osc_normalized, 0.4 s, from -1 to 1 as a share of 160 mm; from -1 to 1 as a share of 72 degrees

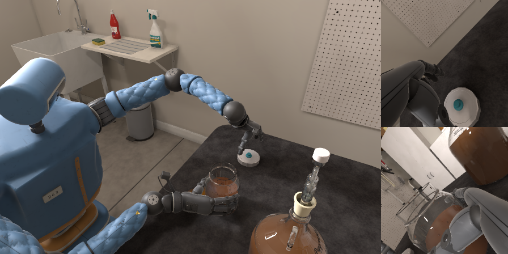R 673 236 75, 20 96 -17, 98 -21 0, 96, tips 17 -8 123, 30 113 118, 6 111 122, -18 111 119. L 678 499 78, 1 0 -100, -23 -97 0, 96, tips 18 17 119, 30 -111 121, 6 -111 122, -18 -111 119. Camera 901 -296 722, -44 69 -57, 85 52 -2

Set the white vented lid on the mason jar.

[0.000, 0.000, 0.000, 0.000, 0.000, 0.000, -0.86, 0.000, 0.000, 0.000, 0.000, 0.000, 0.000, 0.000, 0.000, 0.000, 0.000, 0.000, -0.001, 0.059, 0.000, -0.171, 0.002, 0.006, 0.000, -1.00, 0.000, 0.000, 0.000, 0.000, 0.000, 0.000, 0.000, 0.000, 0.000, 0.000, 0.000, 0.000]
